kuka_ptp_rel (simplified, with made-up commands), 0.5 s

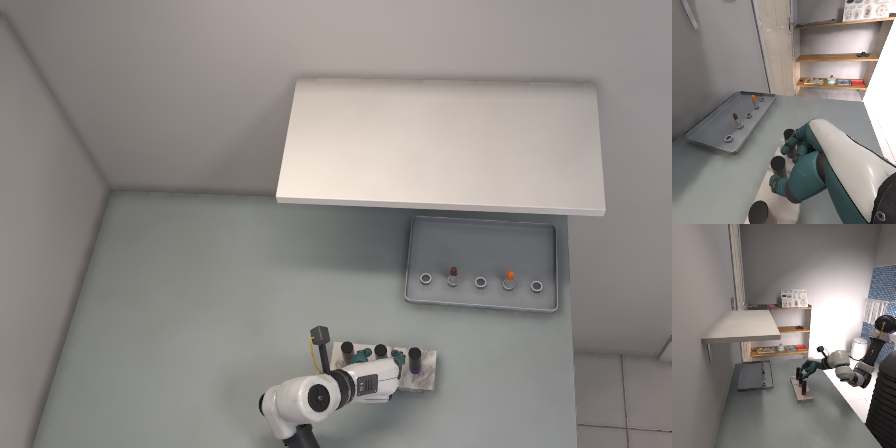R joints 25 7 109 -48 -106 112, 471 -413 100, 56 -35 -75, -52 -85 0, 20, tips 15 23 124, 15 72 125, 6 44 74, -10 41 66, -22 40 59. Torso joints 241. Base. Camera -42 -217 1438, 51 -15 -85, -43 -90 -10

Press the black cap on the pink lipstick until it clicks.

PTP_REL {A1 3.45, A2 -2.37, A3 -0.94, A4 -2.90, A5 -0.80, A6 -2.71}
GRIP(10.6)
SET_thumb({thumb_x 0.2, thumb_y 2.0, thumb_z 0.0})
SET_index({index_x 0.1, index_y -3.5, index_z 0.1})
SET_ring({ring_x 0.0, ring_y -1.1, ring_z -0.1})
